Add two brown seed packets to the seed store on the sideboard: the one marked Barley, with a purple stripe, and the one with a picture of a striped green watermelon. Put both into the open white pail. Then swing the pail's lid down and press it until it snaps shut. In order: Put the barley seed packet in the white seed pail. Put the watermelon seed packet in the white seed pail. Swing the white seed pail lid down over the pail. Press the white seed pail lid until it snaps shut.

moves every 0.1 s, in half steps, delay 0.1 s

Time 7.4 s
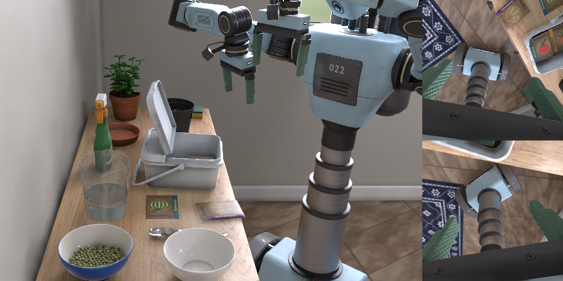C524 R527610578514599508451500587102e485564639 L545574528500600500422500562110e618533516

R489540387497512505500e516502410 L537492469
R490540386497512505500 L540490469
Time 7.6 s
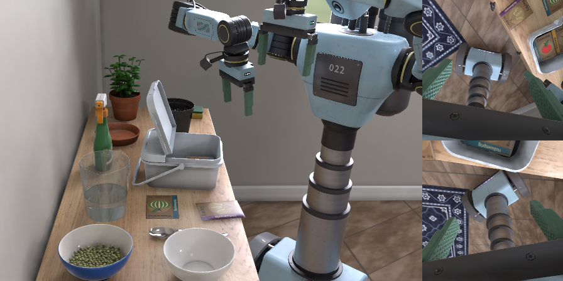C524 R526614566512599507454499589102e486566628 L549573525500600500422500562110e621532514

R488540385496510507500 L540490469
R487544386495510506500 L540490469
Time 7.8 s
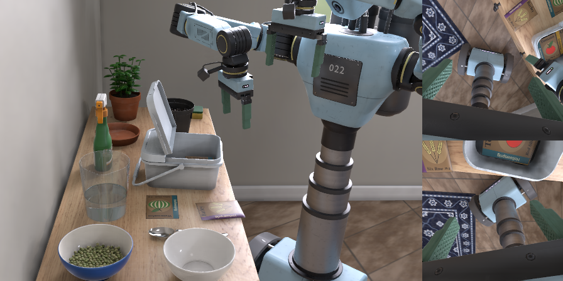C524 R525618554511599506458499591102e488566618 L553572522500600500422500562110e626532511

R488548389495510506500 L537492469
R489556392496512507500 L534492472e534496490
